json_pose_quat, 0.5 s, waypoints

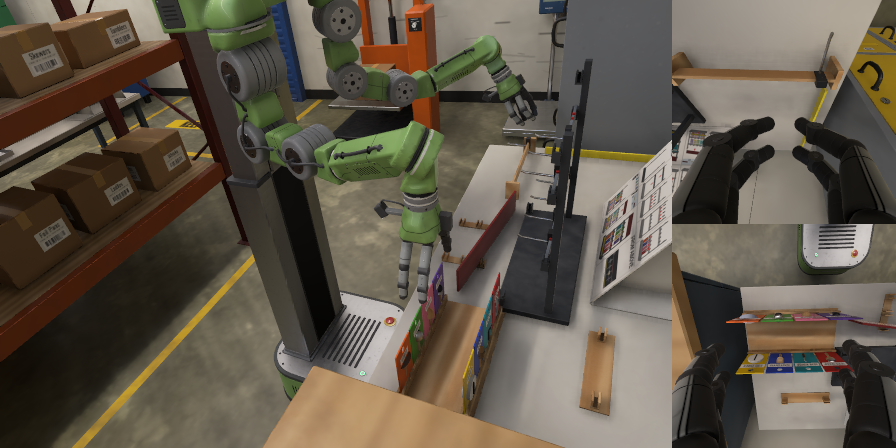R 501 -349 255, 0 0 -100, 0 100 0, 126, tips 18 -74 147, 18 74 147, -18 74 147, -18 -74 147. L 536 529 173, 53 -1 -85, 1 100 -1, 21, tips 19 19 147, 18 -18 147, -18 -18 147, -18 18 147. Base. Camera 761 -995 863, -47 68 -56, 87 46 -17
{"right": {"position": [0.501, -0.349, 0.255], "rotation": [0.001, 0.000, -1.000, 0.000], "gripper": 0.126, "thumb": [0.018, -0.074, 0.147], "index": [0.018, 0.074, 0.147], "middle": [-0.018, 0.074, 0.147], "ring": [-0.018, -0.074, 0.147]}, "left": {"position": [0.536, 0.529, 0.173], "rotation": [0.274, 0.001, 0.962, -0.006], "gripper": 0.021, "thumb": [0.019, 0.019, 0.147], "index": [0.018, -0.018, 0.147], "middle": [-0.018, -0.018, 0.147], "ring": [-0.018, 0.018, 0.147]}, "base": [0.000, 0.000, 0.000]}

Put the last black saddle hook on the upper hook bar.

{"right": {"position": [0.501, -0.348, 0.256], "rotation": [0.001, 0.000, -1.000, 0.001]}, "left": {"position": [0.518, 0.591, 0.116], "rotation": [0.273, -0.001, 0.962, -0.001], "index": [0.018, -0.019, 0.147], "middle": [-0.018, -0.019, 0.147]}}
